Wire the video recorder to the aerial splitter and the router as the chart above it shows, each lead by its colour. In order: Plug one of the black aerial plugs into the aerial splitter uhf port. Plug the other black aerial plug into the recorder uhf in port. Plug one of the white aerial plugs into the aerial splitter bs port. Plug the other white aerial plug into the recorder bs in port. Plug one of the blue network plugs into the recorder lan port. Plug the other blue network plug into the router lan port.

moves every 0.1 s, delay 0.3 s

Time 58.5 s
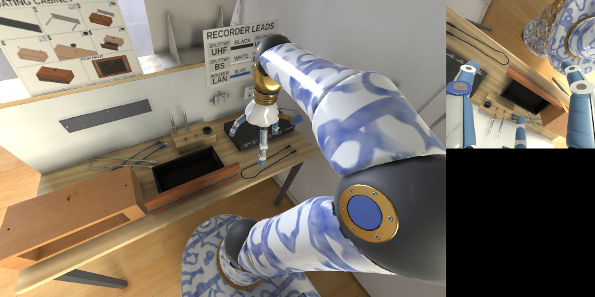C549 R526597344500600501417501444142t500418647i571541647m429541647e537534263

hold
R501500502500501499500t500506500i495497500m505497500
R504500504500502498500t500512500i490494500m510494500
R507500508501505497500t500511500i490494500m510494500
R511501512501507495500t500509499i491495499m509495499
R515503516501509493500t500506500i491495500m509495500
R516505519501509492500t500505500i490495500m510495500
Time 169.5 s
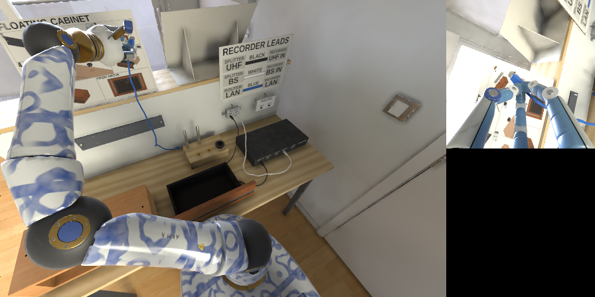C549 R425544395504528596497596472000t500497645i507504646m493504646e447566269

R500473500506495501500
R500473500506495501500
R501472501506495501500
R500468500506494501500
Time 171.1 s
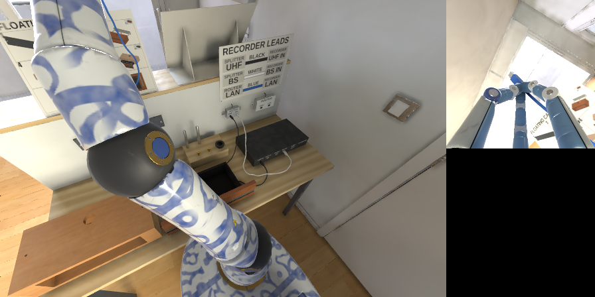C549 R425476396462482591492598516000t500497645i507504646m493504646e474542284

R525499507499504499500
R526502508498505499500
R526502507498505500500
R527501506499505500500
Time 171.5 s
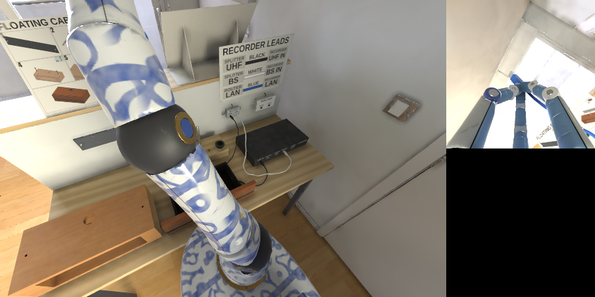C549 R432467397460476589490597522000t500497645i507504646m493504646e480540290

R528502507499505499500
R533503509498505499500
R540503511498506499500
R546503512498508499500
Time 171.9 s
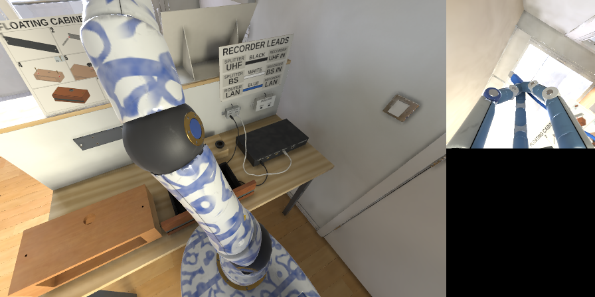C549 R443467400466478592493598520000t500497645i507504646m493504646e482538288

R550504513499508499500
R552505514499508499500
R553504514499509499500
R552505514499509499500e514497505
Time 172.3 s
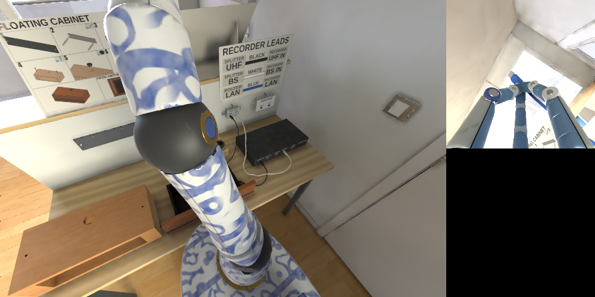C549 R460469405475481595496598518000t500497645i507504646m493504646e487536288

R552505514499509499500e516497506
R553505513500509499500e514498507
R552505513500508499500e511499509
R551505514500508500500e510500511
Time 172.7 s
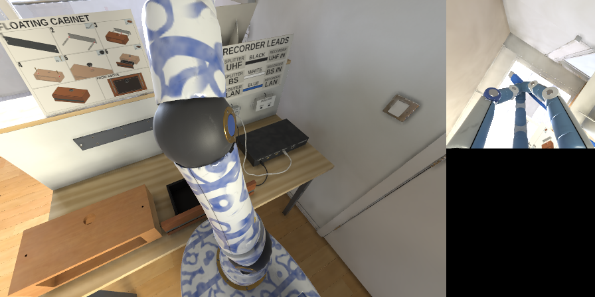C549 R483471412486483597500598518000t500497645i507504646m493504646e493534289

R552505514501509500500
R553505514501510500500
R552505513502509500500
R551506514502509500500
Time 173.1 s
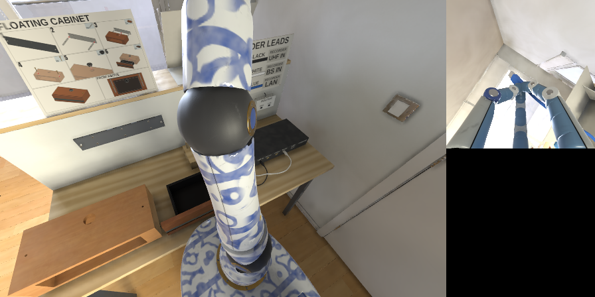C549 R509473419499483598503598517000t500497645i507504646m493504646e500534294

R552505514502510500500
R548505513502510500500
R543505512502509500500m534480466
R537504509502508500500
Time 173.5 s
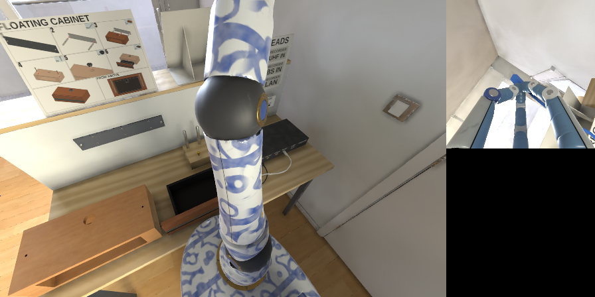C549 R529475424511480597505598519000t500497645i507504646m493504646e503535299

R531504509502507500500
R527503508502506501500i466480466
R526502507502506501500
R526502506502506500500
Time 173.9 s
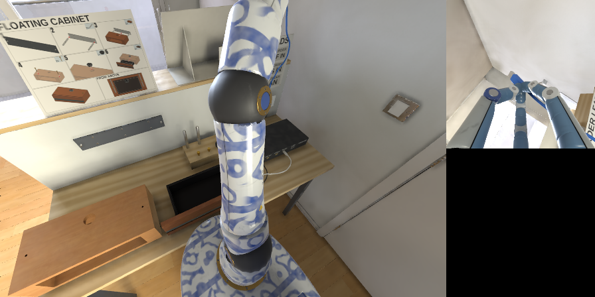C549 R548478429523478595508598521000t500497645i507504646m493504646e507538309

R525503507502505500500
R521508507499504501500
R517515505496501502500
R508524502492497502500
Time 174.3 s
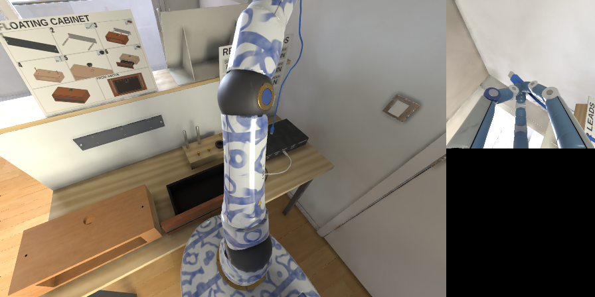C549 R560479433532476592509597522000t500497645i507504646m493504646e510541316

R500533499488493503500
R491540498486491504500
R487539497486491504500
R491525498490494502500
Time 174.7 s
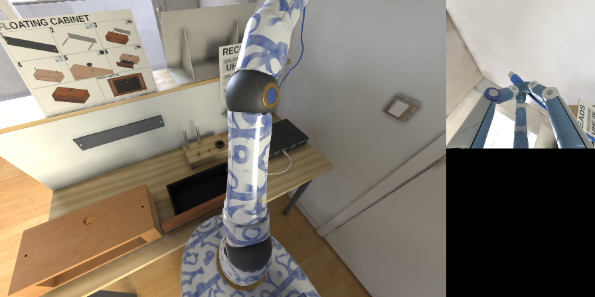C549 R567486435533482593508598517000t500497645i506504646m493504646e513542318

R497509499
hold
hold
hold
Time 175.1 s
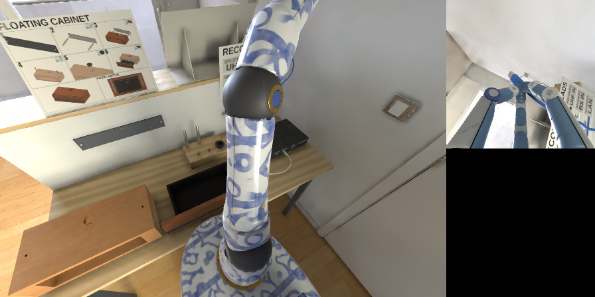C549 R563501434523500597502600500000t500497645i507504646m493504646e512539312

hold
R500500500500499500500
hold
R497507499497498501500
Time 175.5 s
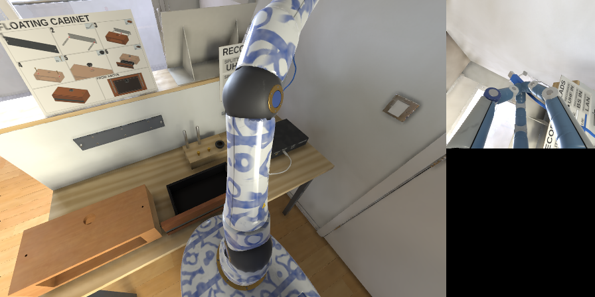C549 R563501434522501597502600499000t500497645i507504646m493504646e512539312

R488524496492495502500
R480539494487492502500
R476545492486490503500
R474545492486490503500
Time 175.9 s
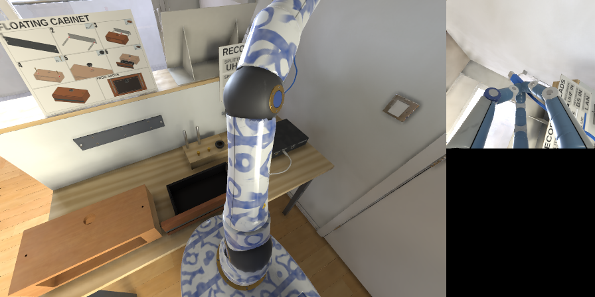C549 R563503434521503598502600497000t500497645i507504646m493504646e512539311

R472544491486490502500
R471544489486491502500
R471544489487491501500
R470543490488491501500
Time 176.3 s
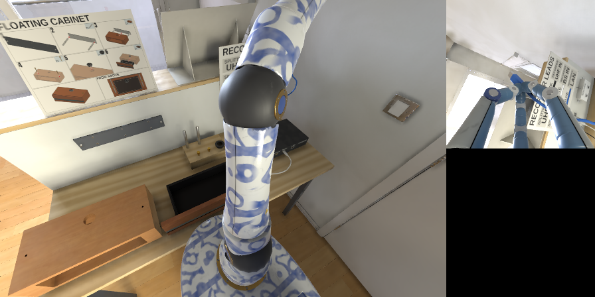C549 R551524431506524597500597476000t500497645i507504646m493504646e510535301

R470542490489491501500
R470542489489491501500
R470543489489491500500
R470543489490491499500
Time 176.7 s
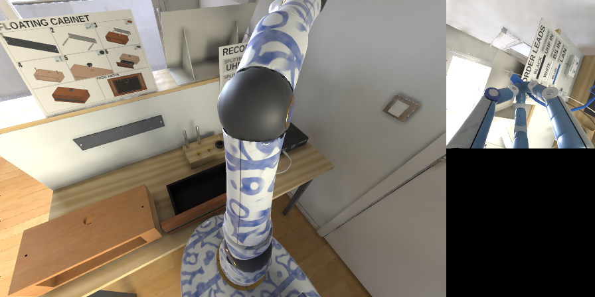C549 R538543426493540591503592460000t500497645i507504646m493504646e511533294

R470543490491492499500
R471543489491491499500
R472544490491490498500
R474546491491490498500
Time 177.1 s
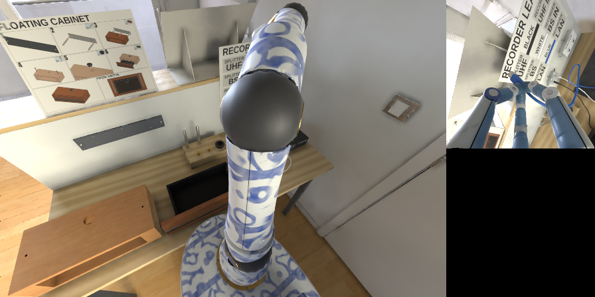C549 R525562421482552583509585448000t500497645i507504646m493504646e512532291

R476547492492490497500
R483546492492490496500
R495546493491490495500
R509543494490491496500
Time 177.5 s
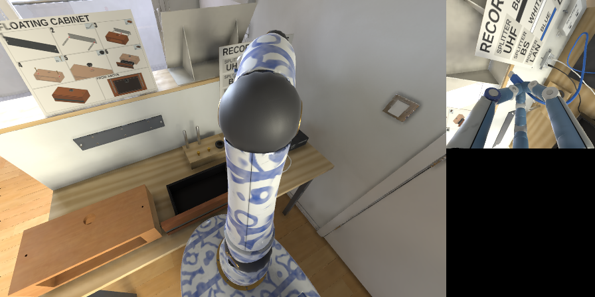C549 R513582416473563573519578440000t500497645i507504646m493504646e510533293

R524539493490493498500
R536535491491495499500
R541532489491496499500
R543530487492497499500
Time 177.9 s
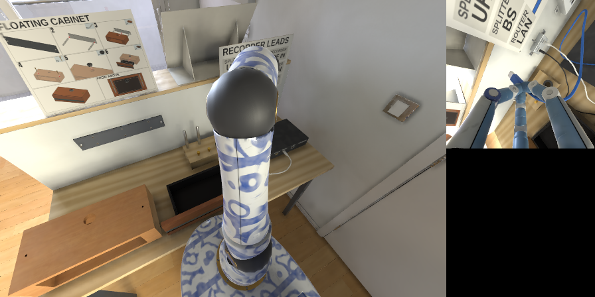C549 R512602413468573560533568434000t500497645i507504646m493504646e506536303

R543530487493497499500
R544530486494498499500
R543530486495498499500
R543529485496499499500
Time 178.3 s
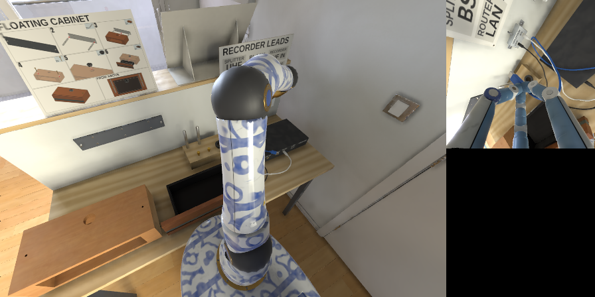C549 R528615409466580550537560429000t500497645i507504646m493504646e508539312

R543529486496499499500
R543530486497499499500
R544531486
R543531487
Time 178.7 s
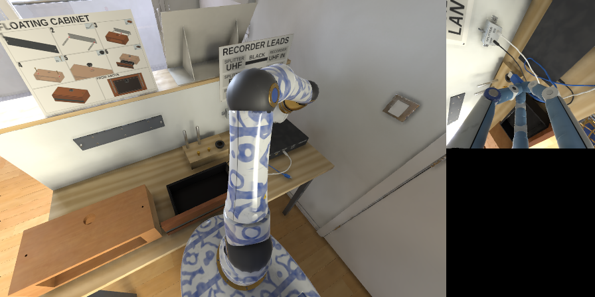C549 R547628402465583542540554426000t500497645i507504646m493504646e515545323

R543531488500501499500
R543532489501501499500
R543532491502501499500
R543534493503502499500
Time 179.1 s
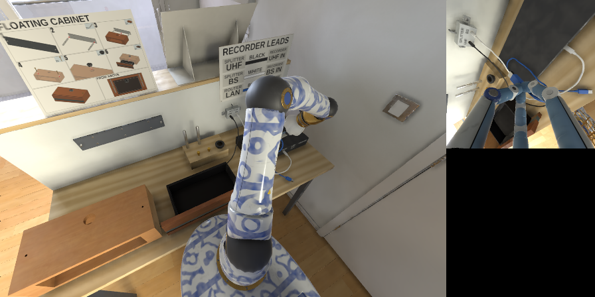C549 R568643396465585540541552425000t500497645i507504646m493504646e529556334

R542535496505502499500
R540536499506503499500
R538537504508503499500
R535538510509504499500
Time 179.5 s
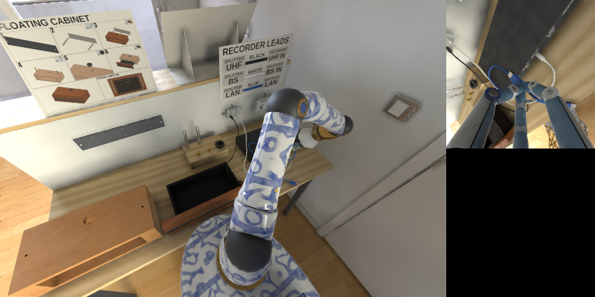C549 R584656393466584542540554426000t500497645i507504646m493504646e540564338

R530537516510504499500
R523532518509504499500
R514523516507504499500
R507513512505503499500
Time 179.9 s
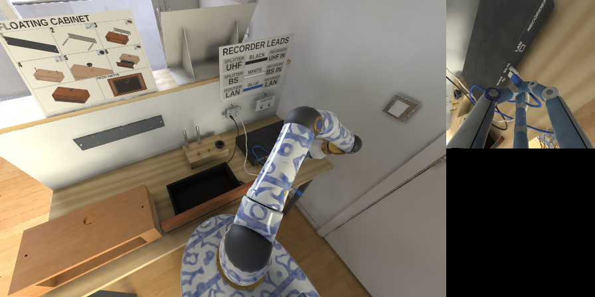C549 R602674396468578553537562431000t500497645i507504646m493504646e559583340

R502505507
hold
hold
hold
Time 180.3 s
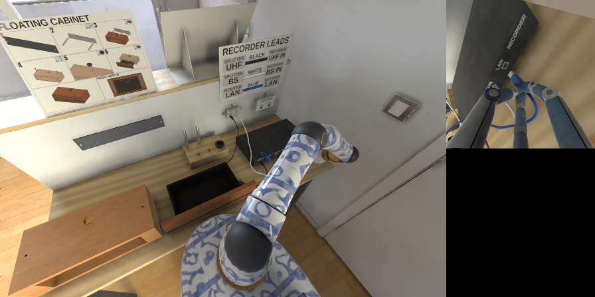C549 R608683401470574561535568435000t500497645i507504646m493504646e563591340

hold
hold
hold
hold
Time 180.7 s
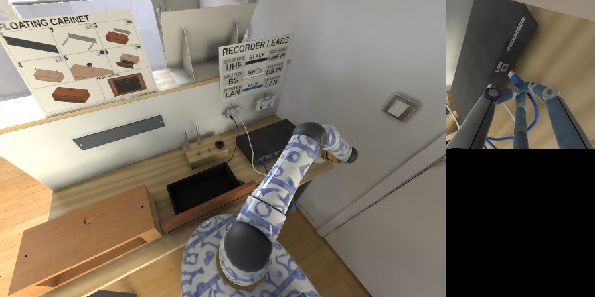C549 R608683402471573561535568435000t500497645i507504646m493504646e563591340

hold
hold
hold
hold
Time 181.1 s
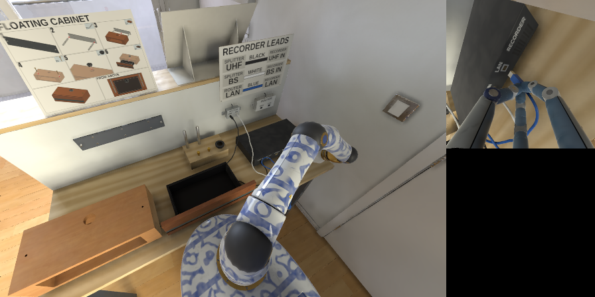C549 R608683402471573561535568435000t500497645i507504646m493504646e563591340

hold
hold
hold
hold
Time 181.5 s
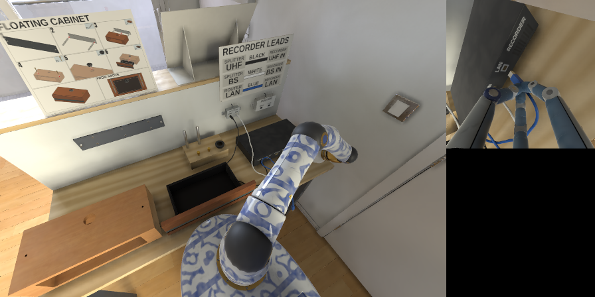C549 R608683402471573561535568435000t500497645i507504646m493504646e563591340

hold
hold
hold
hold
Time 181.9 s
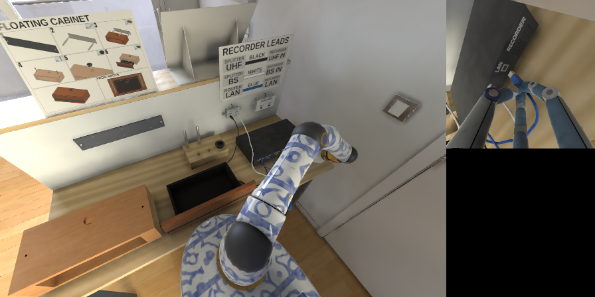C549 R608683402471573561535568435000t500497645i507504646m493504646e563591340

hold
hold
hold
hold
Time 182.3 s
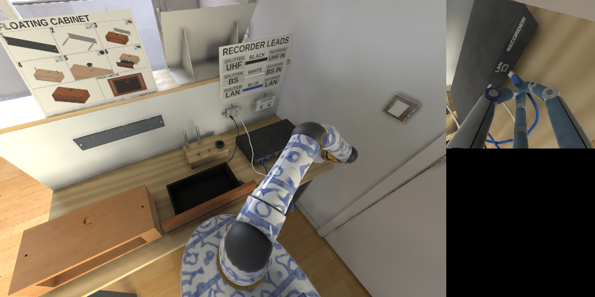C549 R608683402471573561535568435000t500497645i507504646m493504646e563591340

hold
hold
hold
hold
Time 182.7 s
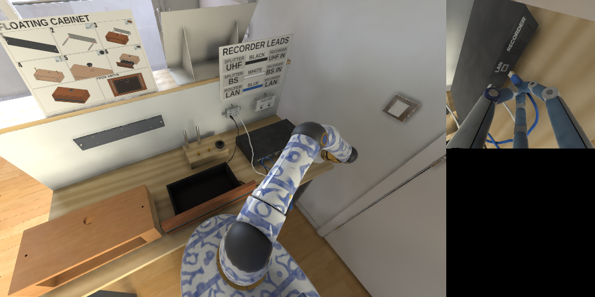C549 R608683402471573561535568435000t500497645i507504646m493504646e563591340

hold
hold
hold
hold
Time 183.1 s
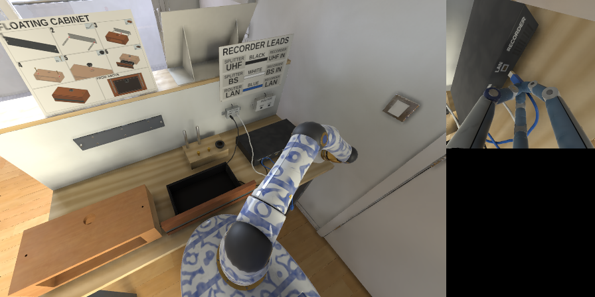C549 R608683402471573561535568435000t500497645i507504646m493504646e563591340

hold
hold
hold
hold
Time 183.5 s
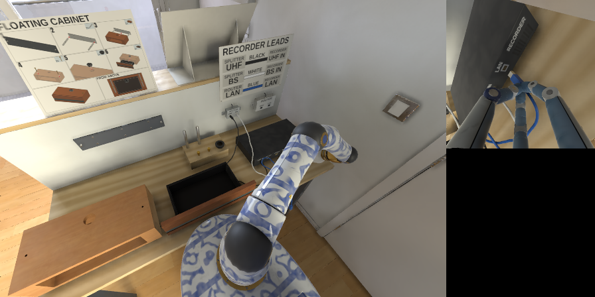C549 R608683402471573561535568435000t500497645i507504646m493504646e563591340

hold
hold
hold
hold
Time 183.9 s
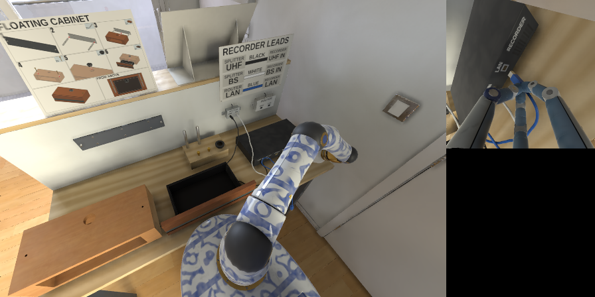C549 R608683402471573561535568435000t500497645i507504646m493504646e563591340

hold
hold
hold
hold
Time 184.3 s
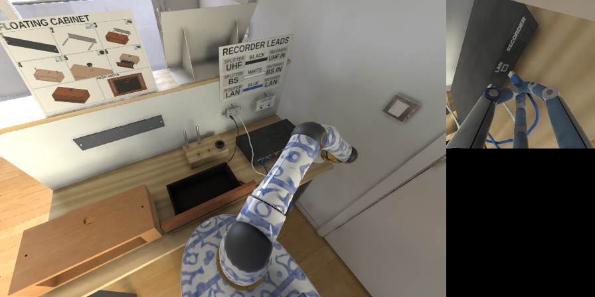C549 R608683402471573561535568435000t500497645i507504646m493504646e563591340

hold
hold
hold
hold
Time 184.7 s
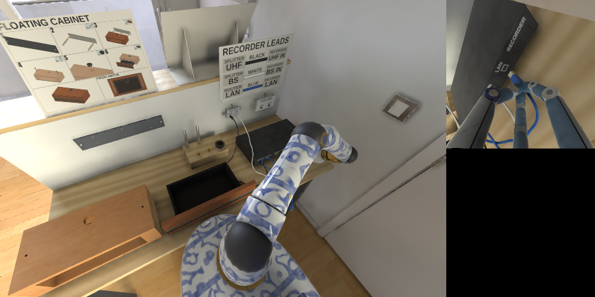C549 R608683402471573561535568435000t500497645i507504646m493504646e563591340

hold
hold
hold
hold
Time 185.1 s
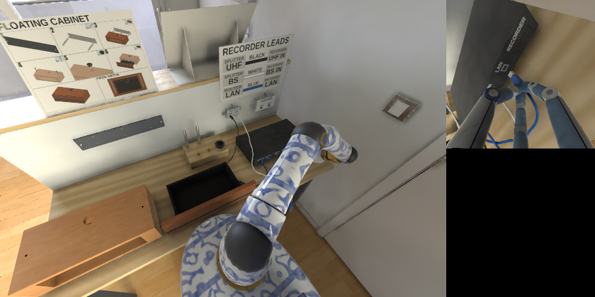C549 R608683402471573561535568435000t500497645i507504646m493504646e563591340

R499500502501499501500
R497500505
R496501508502499501500
R496501508502498501500
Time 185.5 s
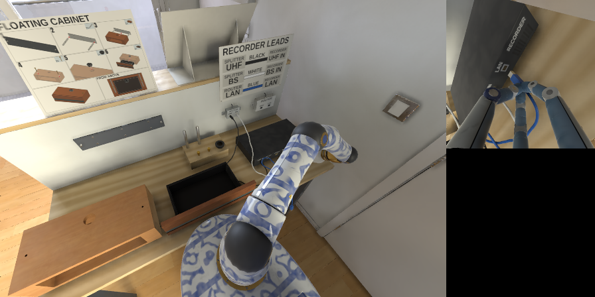C549 R608683402471573561535568436000t500497645i507504646m493504646e563591340

R497501506
R498500504
R498500503
R498500503
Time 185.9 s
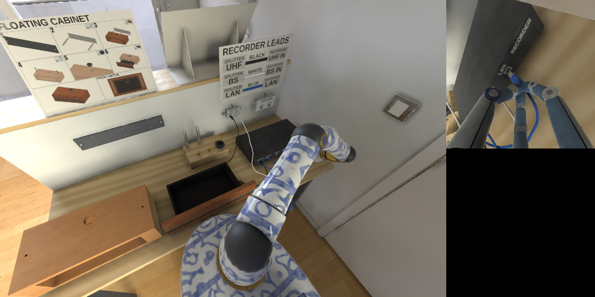C549 R606683405468571562535570438000t500497645i507504646m493504646e564593341

hold
R499499501
hold
hold
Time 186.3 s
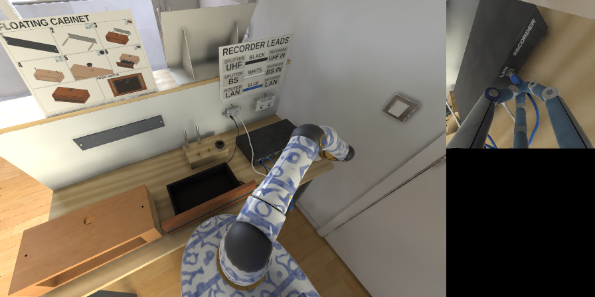C549 R605683406468571562535570438000t500497645i507504646m493504646e563593341

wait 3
R499500502
R498500505
R495500510499500502500
R493500514499500503500t500527479
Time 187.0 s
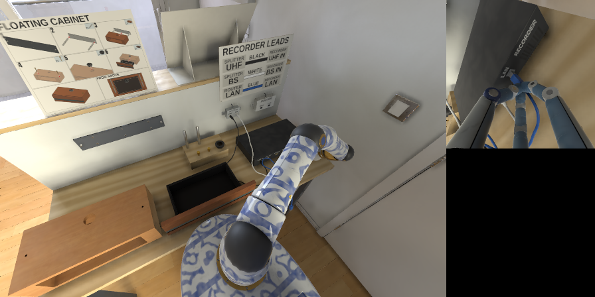C549 R605683407468571562535570438000t500497645i507504646m493504646e563593341

R494500511501500499500
R494499508504500494500
R496499505503500497500
R497499505500500502500
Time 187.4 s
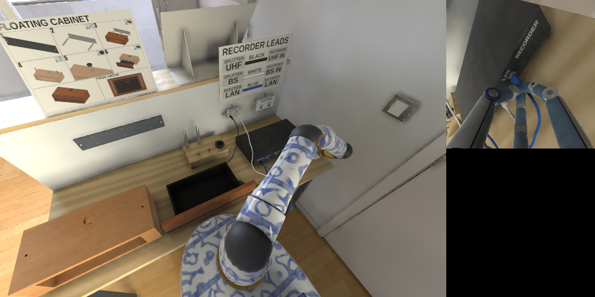C549 R604683409467572561534570436000t500498645i507505646m493505646e563595342

hold
R497500505
hold
hold
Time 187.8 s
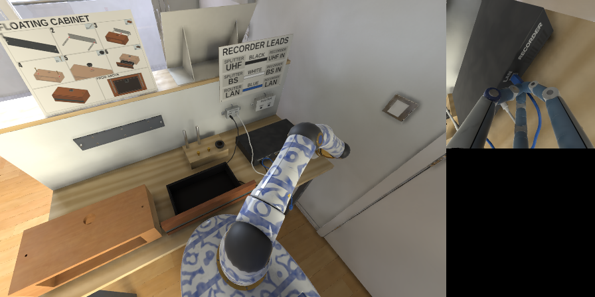C549 R603683410469572562536570438000t500498645i507505646m493505646e561593343

R499500502
R500500498
R501499498
hold
R500499499
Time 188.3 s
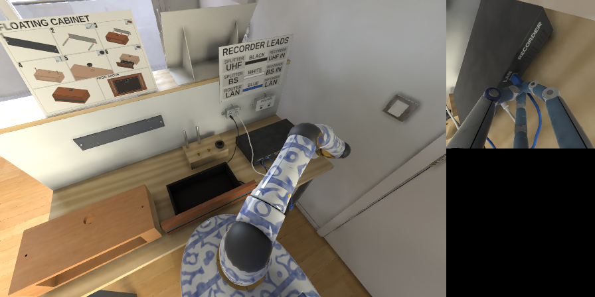C549 R604683410469572562535570437000t500498645i507505646m493505646e562593342

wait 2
Rt500523482i469482470m531482470
Rt500508492i484490486m516490486
Rt500489500i504502498m496502498
Rt500482502i512507501m489507501
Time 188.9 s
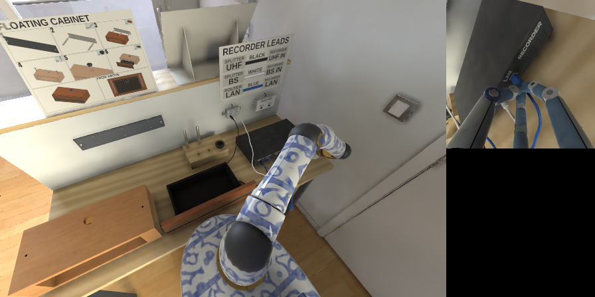C549 R604683409468571563535570438000t500497645i507504646m493504646e562593342

Ri512508502m489507502
R500500500i509506502
Rt500497500i504502501
hold
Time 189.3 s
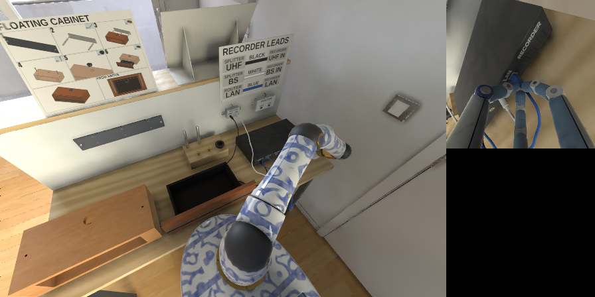C549 R604683409468571563535570438013t500484646i512507645m488507645e562593342

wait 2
R500498499
R501496498
R502491495
R504485491
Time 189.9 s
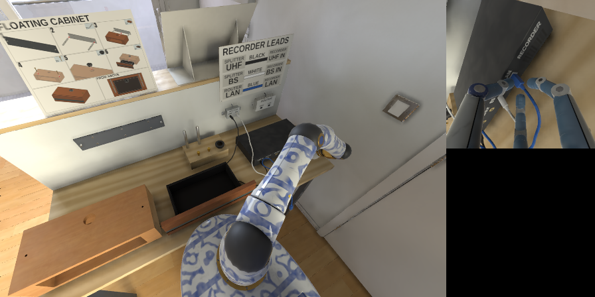C549 R604683409468571563535570438026t500479646i519511647m482510647e562593342

R503482489499501501500
R501482489497504501500
R496483490495508501500
R489485491493512501500
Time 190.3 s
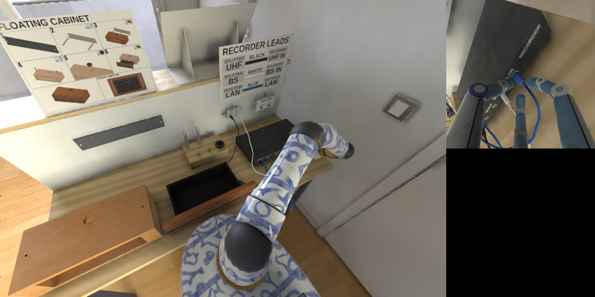C549 R605679407469571563535570438026t500479646i519511647m482510647e562590341

R485487492491514502500
R483488492490514503500
R481488491490515503500
R480488491490515503500
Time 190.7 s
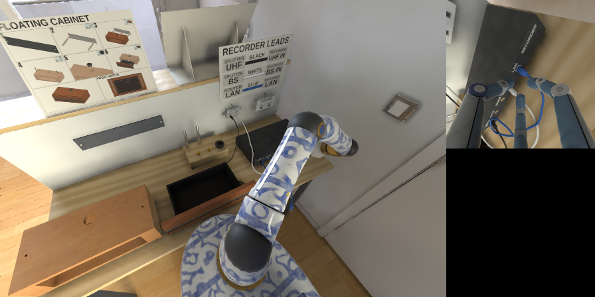C549 R603672402475575561526566430027t500479646i519511647m482510647e556580340

R479489491489515503500
R479490491489514503500
R479490491490514504500
R479491490490515504500
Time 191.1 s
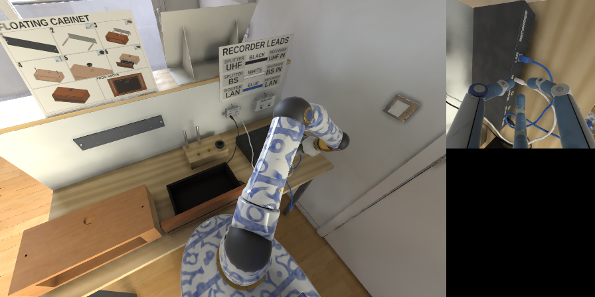C549 R596667398485582555506557418027t500479646i519511647m482510647e543569340

R480493491489515504500
R480494491489515504500
R481496491490515504500
R481497491491515504500e474500502
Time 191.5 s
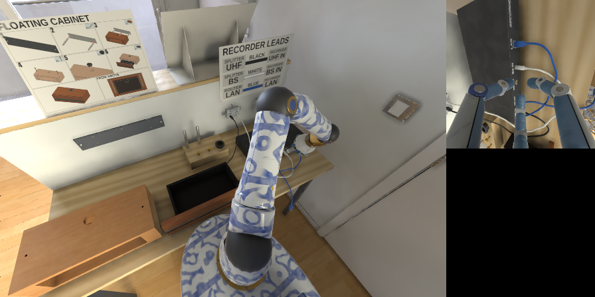C549 R587663394491589545484544411027t500479646i519511647m482510647e531562339

R482499493491515504500e475502504
R482502493491515504500
R485504493491516504500
R486507493492516504500
